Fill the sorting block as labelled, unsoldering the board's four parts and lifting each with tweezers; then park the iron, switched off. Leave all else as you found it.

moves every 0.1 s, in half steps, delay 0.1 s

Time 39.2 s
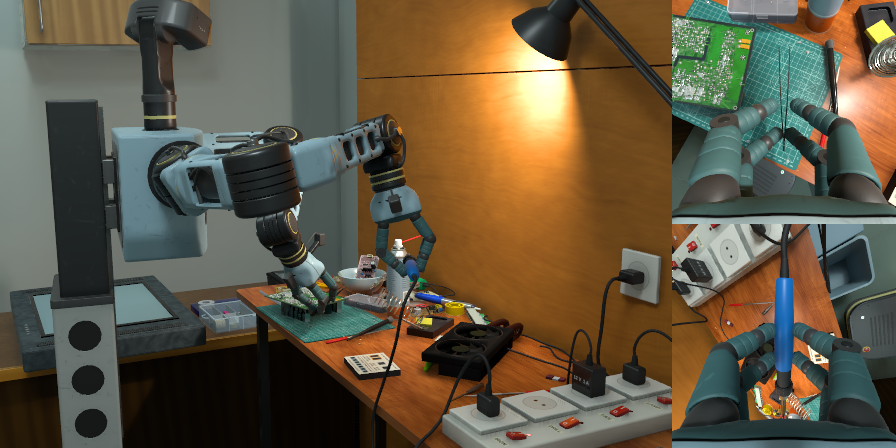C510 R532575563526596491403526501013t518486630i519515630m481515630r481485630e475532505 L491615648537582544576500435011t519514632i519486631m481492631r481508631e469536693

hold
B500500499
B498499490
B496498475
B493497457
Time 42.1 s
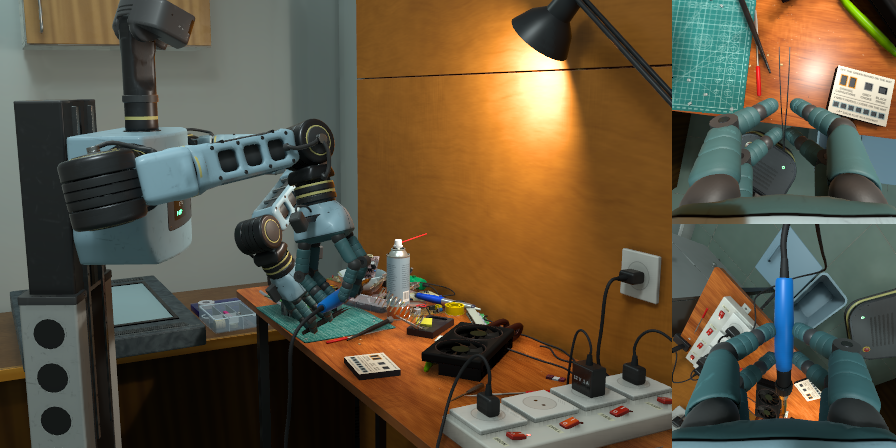C510 R501575519521596483409526533013t518486630i519515630m481515630r481485630e429532483 L490614614545585527551500414011t519514632i519486631m481492631r481508631e484536665

L477490574461494562500
L475492578456494567500
L473492577456494567500
L471494577454494567500
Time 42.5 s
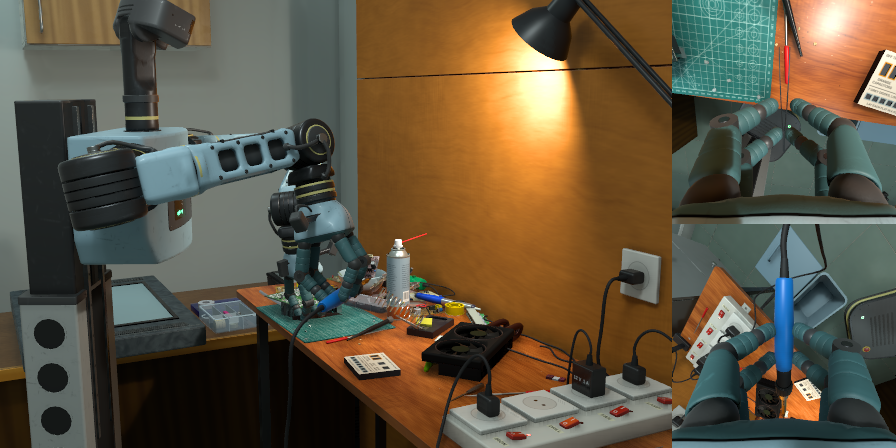C510 R501575520521596483409526533013t518486630i519515630m481515630r481485630e429532483 L485613626509599506554500416011t519514632i519486631m481492631r481508631e480536692

L471496577454494567500
L470498571456494563500
L469500561461496556500
L469500543468498547500
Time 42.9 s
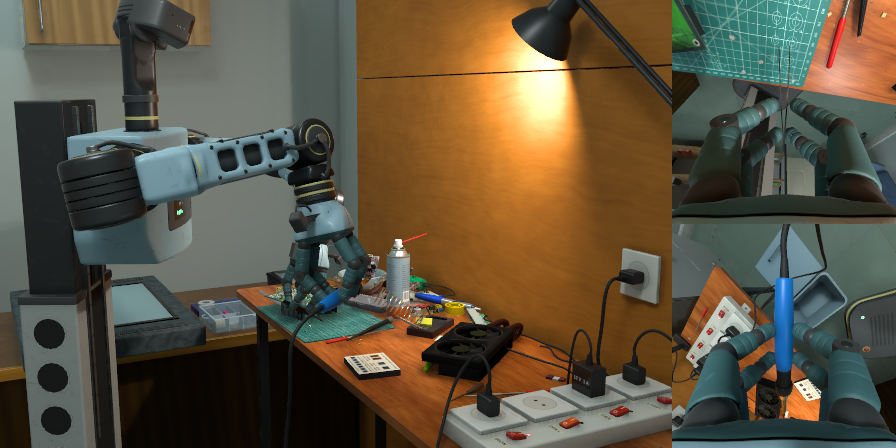C510 R501575520521596483409526533013t518486630i519515630m481515630r481485630e428532483 L479613638471593480557500418011t519514632i519486631m481492631r481508631e465542715

L473500527476498535500
L482500512486498520500
hold
hold
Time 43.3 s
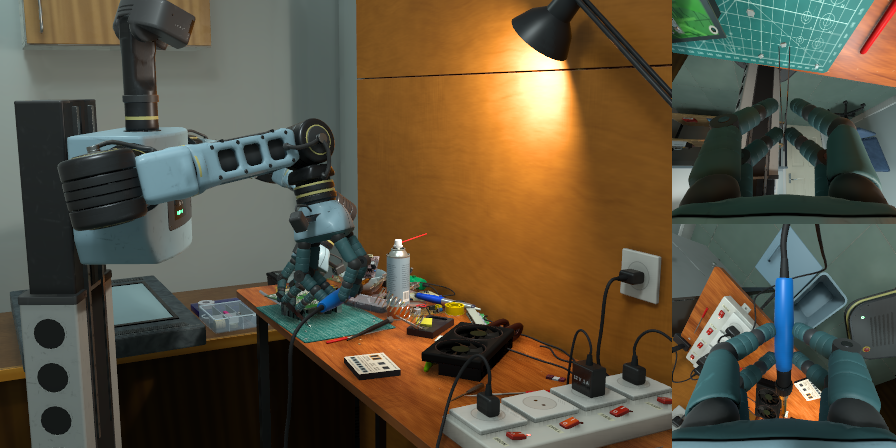C510 R501575520521596483409526533013t518486630i519515630m481515630r481485630e429532483 L475613643454582467558499418011t519514632i519486631m481492631r481508631e458545721

hold
L496508496500488502500
L493518489500476502500
L489524487500476502500
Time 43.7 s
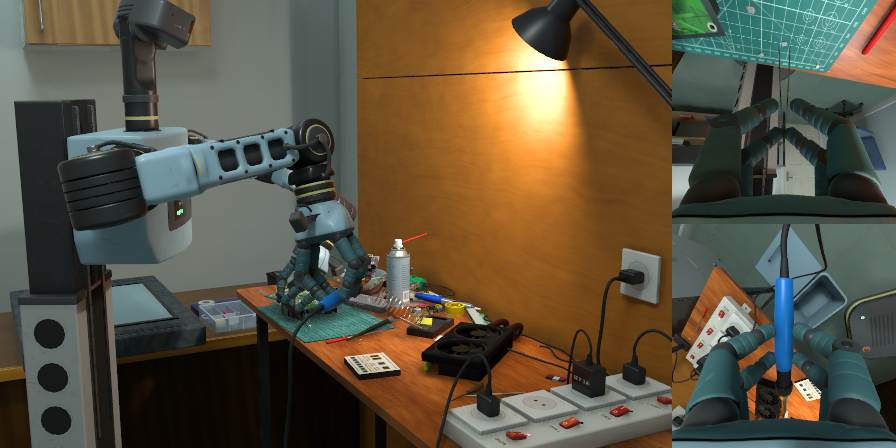C510 R501575520521596483409526533013t518486630i519515630m481515630r481485630e429532483 L475613642454582465561500421011t519514632i519486631m481492631r481508631e458546721

L487522488
L489522491
L489520491
hold
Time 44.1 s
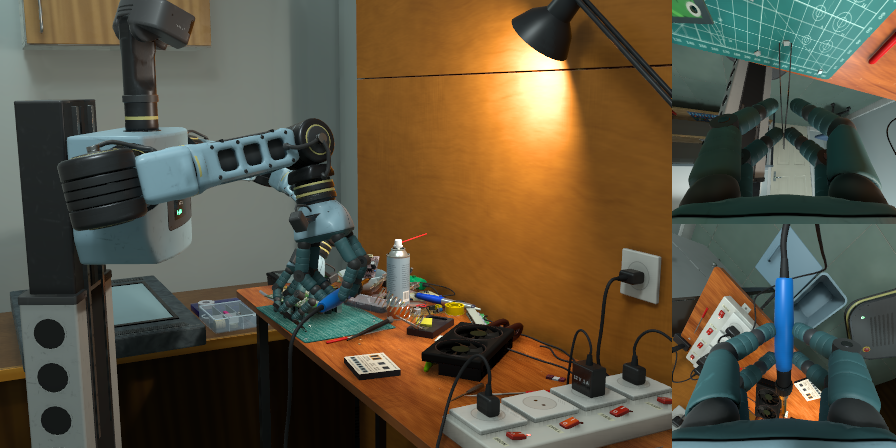C510 R501575520521596483409526533013t518486630i519515630m481515630r481485630e429532483 L473618640457582461567501426011t519514632i519486631m481492631r481508631e457547722

L494506497
hold
hold
hold
Lt500496500i500504500m500504499r500497499
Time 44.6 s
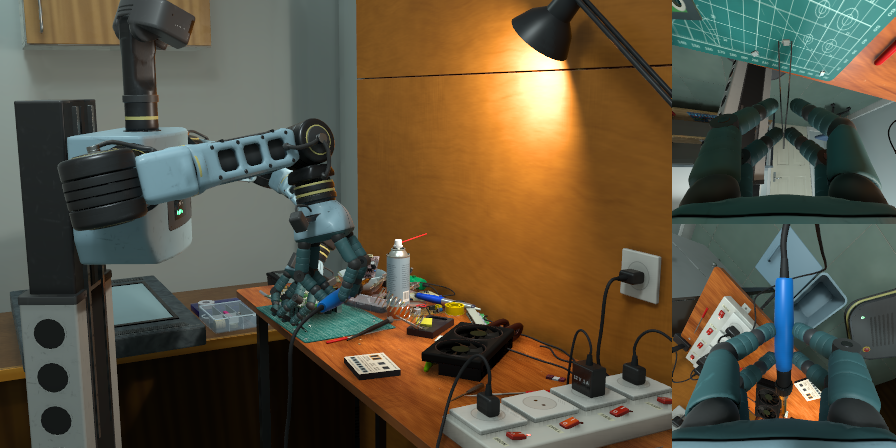C510 R501575520521596483409526533013t518486630i519515630m481515630r481485630e429532483 L472619639457582461567500426011t519514632i519486631m481492631r481508631e457548722

Lm500505498r500495498
Lm500507497r500494497
Lm500508497r500492497
Lt500497498i500502499m500508496r500492496
Li500503499
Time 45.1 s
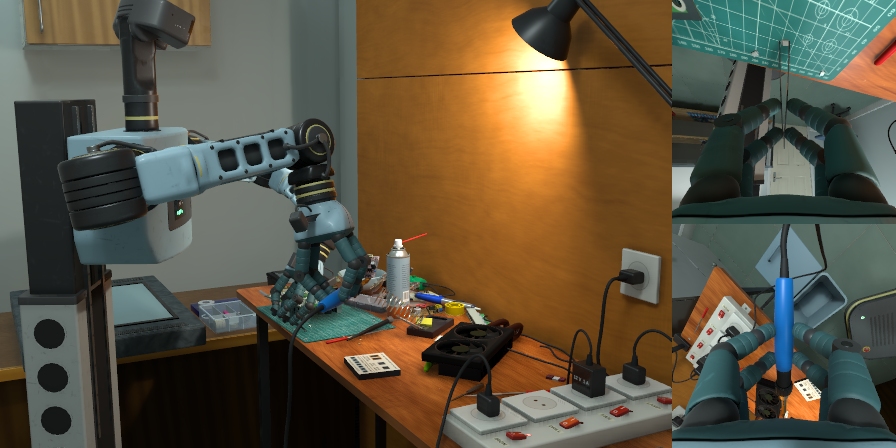C510 R501575520521596483409526533013t518486630i519515630m481515630r481485630e429532483 L472619639457582461567500426005t519510632i519489631m481492631r481508631e457548722

hold
hold
hold
L504478504
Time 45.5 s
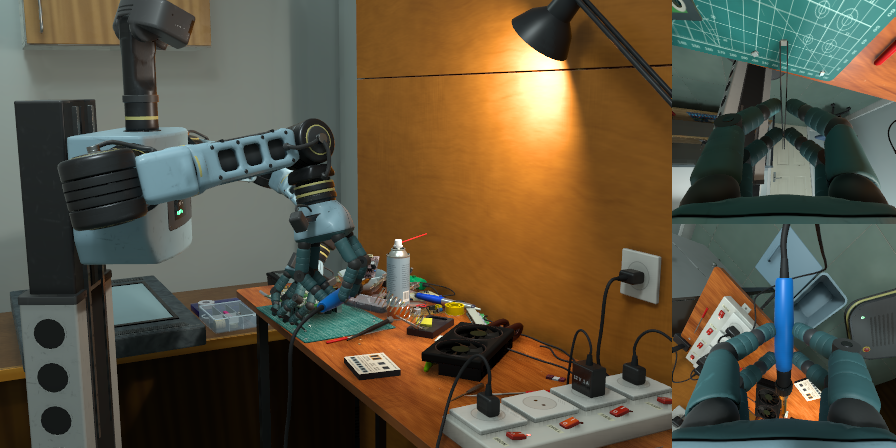C510 R501575520521596483409526533013t518486630i519515630m481515630r481485630e429532483 L472619639457582461567500426003t519509630i519490631m481492631r481508630e457548722

L509460509
L509462509
hold
hold
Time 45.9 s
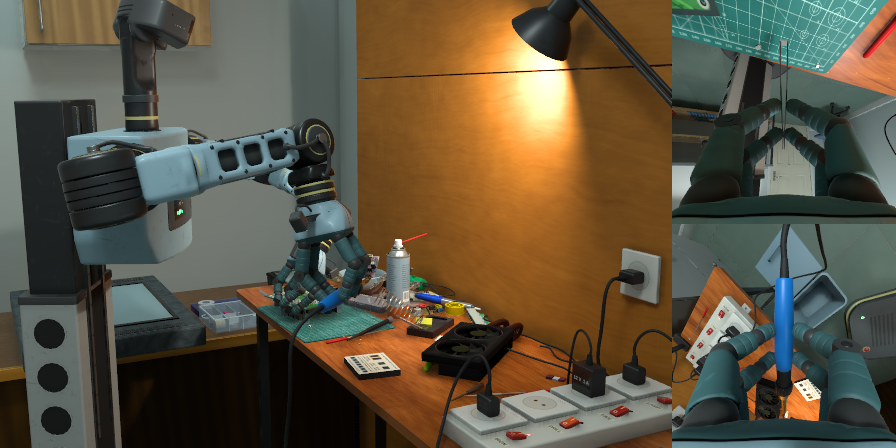C510 R501575520521596483409526533013t518486630i519515630m481515630r481485630e429532483 L474614640457582461567500426003t519509630i519490631m481492631r481508630e457547723

Rt500523490i499460470m499461473r499539471
hold
L502498496500502500500
L523496476500510500500e538496470
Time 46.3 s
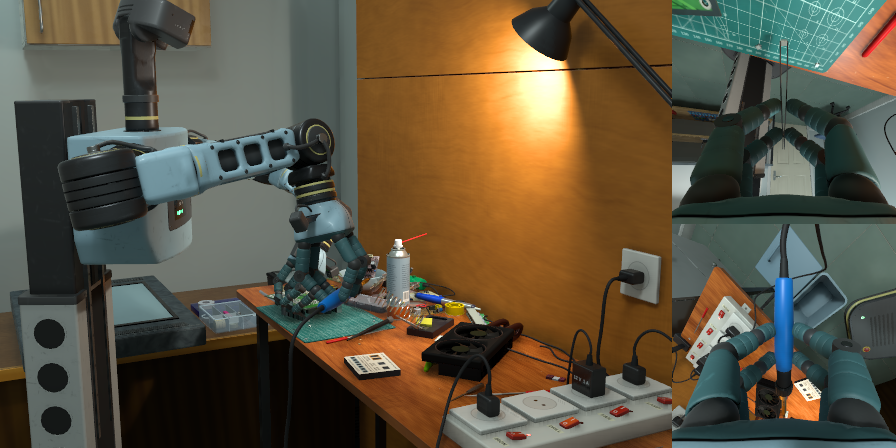C510 R501575520521596483409526533013t519486631i519515630m481515630r481485630e429532483 L474613640457582461567500426003t519509630i519490631m481492631r481508630e456546723

L550492449500520498500
L570492416500530498500
L577490388500534498500
L573492372500536498500
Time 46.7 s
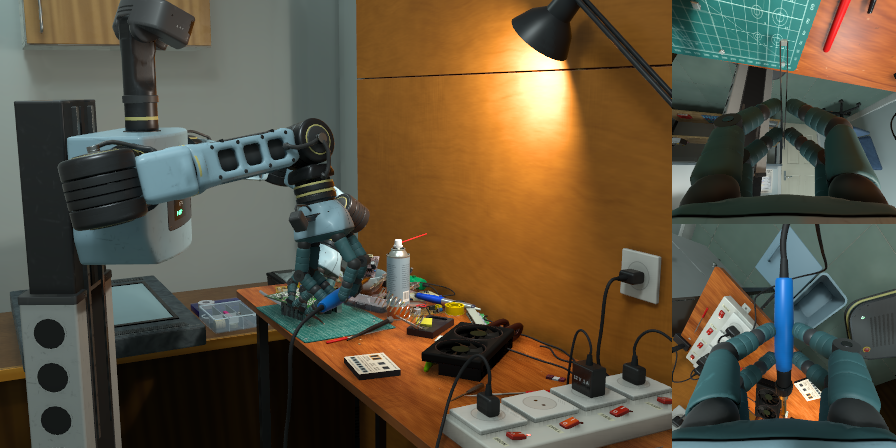C510 R501575520521596483409526533013t519486631i519515630m481515630r481485630e429532483 L483613631452582468557500418003t519509630i519490631m481492631r481508630e467546713

L566492367500536498500
L557494372500534498500
L546496381498530498500
L525500404498524496500
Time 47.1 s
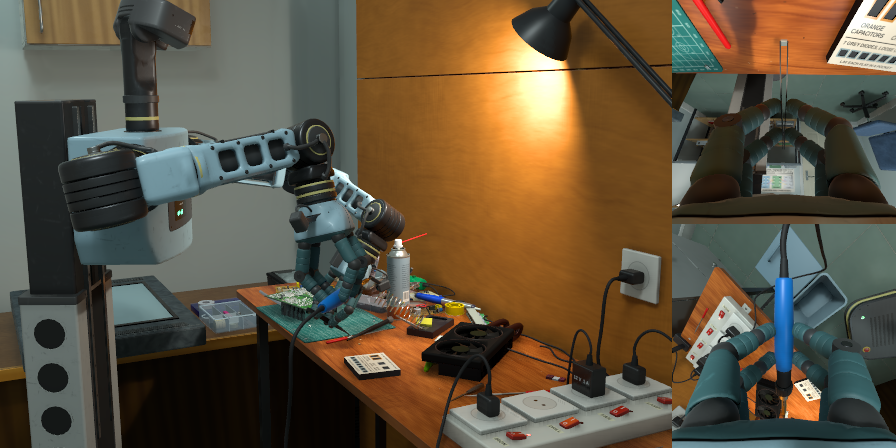C510 R501575519521596483409526533013t519486631i519515630m481515630r481485630e429532483 L495611608446581479537501407003t519509630i519490631m481492631r481508630e481549685

L506506430498518496500
L491514461
L484520482498504498500
L486516496
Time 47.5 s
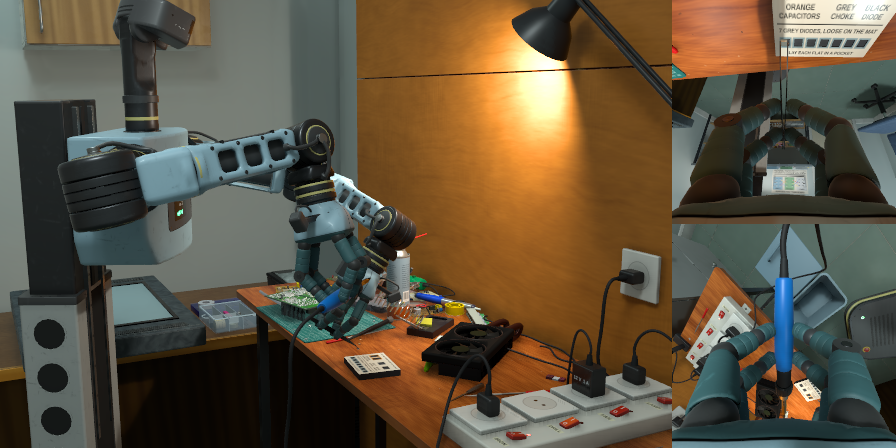C510 R501575519521596483409526533013t519486631i519515630m481515630r481485630e429532483 L496613596445582485527501404003t519509630i519490631m481492631r481508630e483551666

L492508501
hold
hold
hold
L496504502
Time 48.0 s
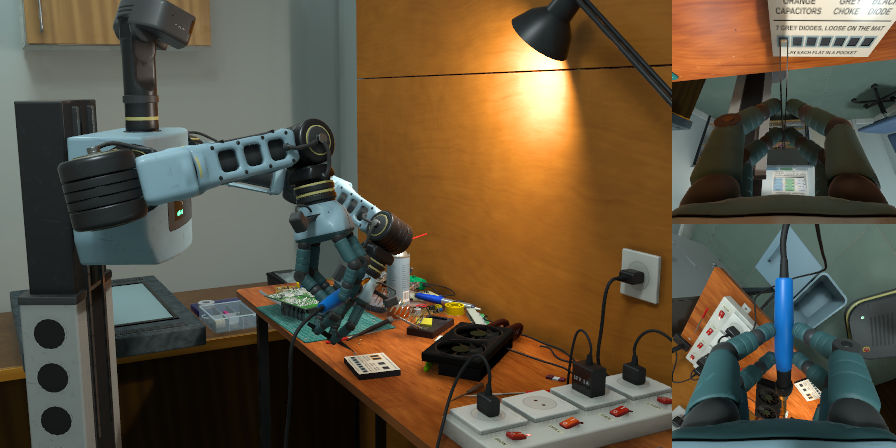C510 R501575519521596483409526533013t519486631i519515630m481515630r481485630e429532483 L495615596445582484527500404003t519509630i519490631m481492631r481508630e483552666

L494510499
L492512499
L492510499
hold
